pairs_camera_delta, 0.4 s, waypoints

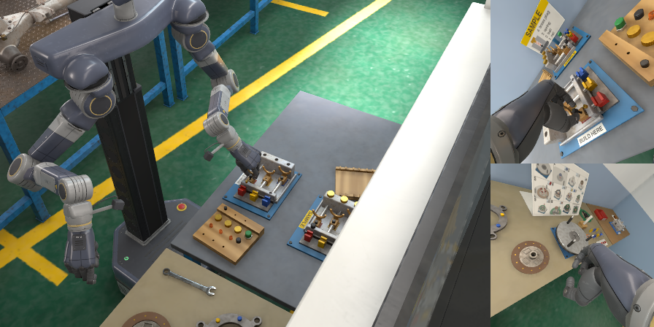R -397 289 1321, 2 70 71, 8 71 -70, 10, tips 18 29 106, 18 65 108, 6 43 74, -10 40 66, -21 39 59. L 18 40 1780, 13 56 82, -84 -38 39, 5, tips 15 -35 123, 16 -63 125, 7 -45 63, -11 -43 56, -22 -42 51. Base. Camera 1358, -2 -70 -71

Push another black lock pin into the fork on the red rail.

R: position x=+0 y=+0 z=+0 grip=+1 thumb thumb_x=+0 thumb_y=+0 thumb_z=+0 index index_x=+0 index_y=+0 index_z=+0 middle middle_x=+0 middle_y=+0 middle_z=+0 ring ring_x=+0 ring_y=+0 ring_z=+0 little little_x=+1 little_y=+0 little_z=+0 | L: position x=+1 y=+1 z=-1 grip=-2 thumb thumb_x=+1 thumb_y=+2 thumb_z=+1 index index_x=+0 index_y=+6 index_z=+1 middle middle_x=-1 middle_y=+1 middle_z=+11 ring ring_x=+1 ring_y=+3 ring_z=+10 little little_x=+1 little_y=+3 little_z=+9 | base forward=+0 left=+0 turn_left=+0.0
